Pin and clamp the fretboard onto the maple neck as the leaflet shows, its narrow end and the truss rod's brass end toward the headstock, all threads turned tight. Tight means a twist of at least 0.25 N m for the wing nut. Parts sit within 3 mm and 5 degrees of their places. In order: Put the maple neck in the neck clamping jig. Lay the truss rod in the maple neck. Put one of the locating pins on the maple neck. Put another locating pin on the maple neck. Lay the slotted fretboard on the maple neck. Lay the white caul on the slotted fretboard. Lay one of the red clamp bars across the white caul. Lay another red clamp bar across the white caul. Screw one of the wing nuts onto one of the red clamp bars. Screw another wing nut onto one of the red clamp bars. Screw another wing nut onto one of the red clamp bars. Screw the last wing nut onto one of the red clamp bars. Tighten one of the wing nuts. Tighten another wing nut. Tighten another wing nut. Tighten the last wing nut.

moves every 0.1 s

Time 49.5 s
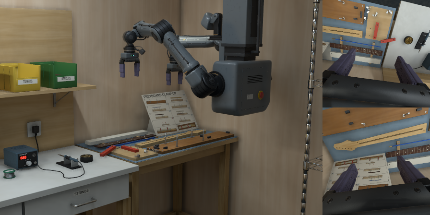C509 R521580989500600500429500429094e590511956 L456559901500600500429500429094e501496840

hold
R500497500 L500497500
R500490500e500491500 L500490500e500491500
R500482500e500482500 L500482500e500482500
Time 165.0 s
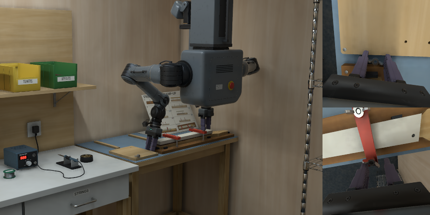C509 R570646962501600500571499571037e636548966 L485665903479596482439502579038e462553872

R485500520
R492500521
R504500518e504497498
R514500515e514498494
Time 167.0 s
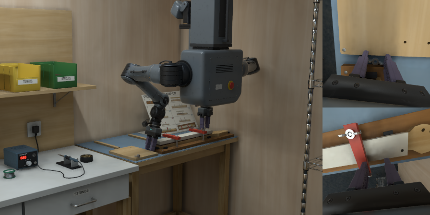C509 R570647972499600501571500570038e637548966 L484665903479596482439501579038e461553871

R522500485
R518501481
R507501480
R497500481
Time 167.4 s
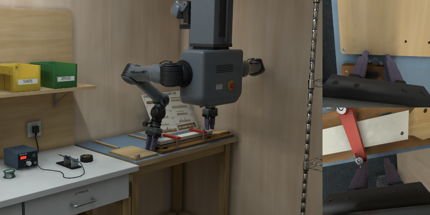C509 R576647964500600501571500570037e644549962 L485665903479596482439502579038e462553872

R488500486e487496509
R483500491
R486500497
hold
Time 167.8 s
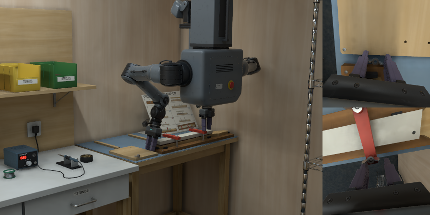C509 R571647961500600500571500571038e638548966 L485665903479596482439502579038e462553872

R498500500
hold
R499500500 L500498500
R502499499 L500491500
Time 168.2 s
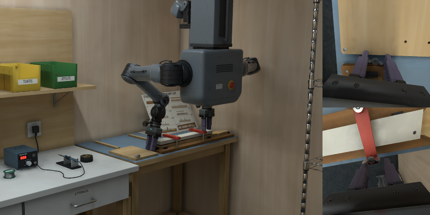C509 R571647961500600500571500571038e637548966 L485664903479596482439502579038e462552872

R504496498 L499481500
R504492498 L500470500e499472499
R502488499 L501462501499502500500e501462500
R501487500 L505461507500509499500e504465500
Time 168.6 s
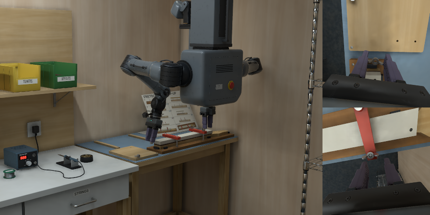C509 R572643960500600500571500571038e640547964 L485652903479596483440501580038e461541871

R500489500 L510464515500518498500
R500493500 L518474526501533497500
L526484535501545497500
L530490539501550498500
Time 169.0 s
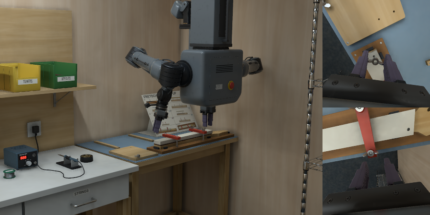C509 R573640960500600500571500571038e641547964 L494640916477597496494502600038e467531874

L530492541502551499500
L528494539502549501500e522495510
L526496535502544503500e513508508
L521498527502534503500e503517505
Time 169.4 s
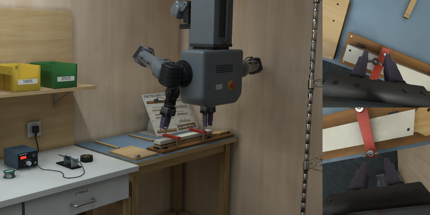C509 R573640960500600500571500571038e641547964 L506637932479597514560501580038e477530879

L513499517502522502500e501512503
L506500509501511501500e501503501
Le500501500
L500500500
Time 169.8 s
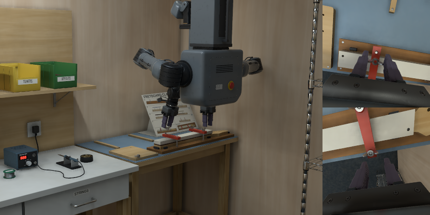C509 R573640960500600500571500571038e641547964 L508637936480596518571501571038e477533879

hold
hold
hold
L496504505
L492508509500500501500e500511502
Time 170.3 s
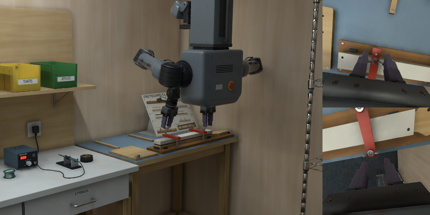C509 R573640960500600500571500571038e641547964 L507638937479596518571502571038e477533879

L493510508e498517502
L496510504e497516501
L498507502e500508501
Le500502500
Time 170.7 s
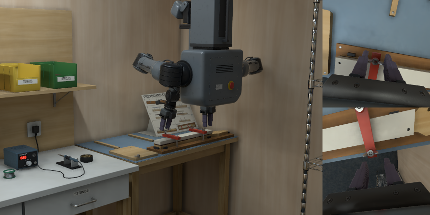C509 R573640960500600500571500571038e641547964 L505642939479596518571502571038e476539880

hold
hold
hold
L500502500
L500504501
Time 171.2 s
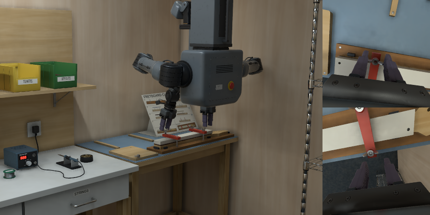C509 R573640960500600500571500571038e641547964 L505642939479596518571502571038e476539880

L500504501
L500504500
L500503500
hold
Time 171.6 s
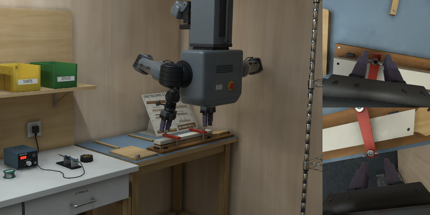C509 R573640960500600500571500571038e641547964 L506644939479596518571502571038e477540880

hold
L500501501500500500510
L500501501500500500507
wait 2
R500500501
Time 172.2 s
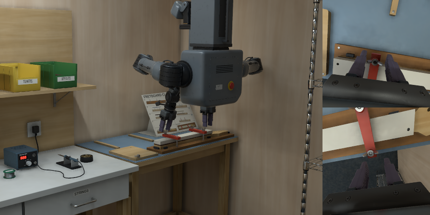C509 R573640960500600500571500571038e641547964 L506644939479596518571502571045e477540880

hold
L500495499
L500487499
L501488488494500494500
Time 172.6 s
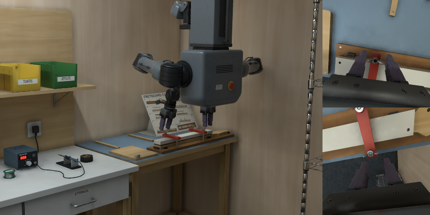C509 R573640961500600500571500571038e641547964 L506641938480597517571502571045e476539880

L505497467484500483500
L505506464483500481500
L502514481491499489500
L499514494
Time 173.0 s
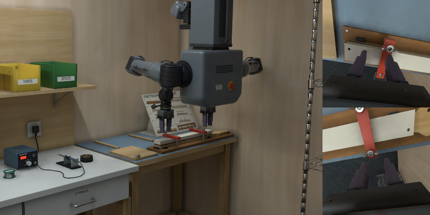C509 R573640961500600500571500571038e641547964 L507644927500600500570500571045e467542875

R500500500 L493508496
L486503499
L483501505
L482500511
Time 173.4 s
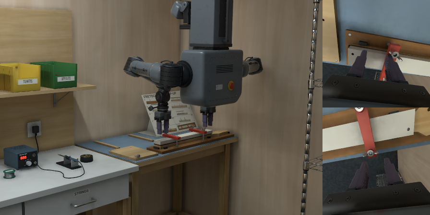C509 R573640960500600500571500571038e641547964 L503645927501600499571500571044e464543874

L479500517
L488500519
L499500519
L508500517
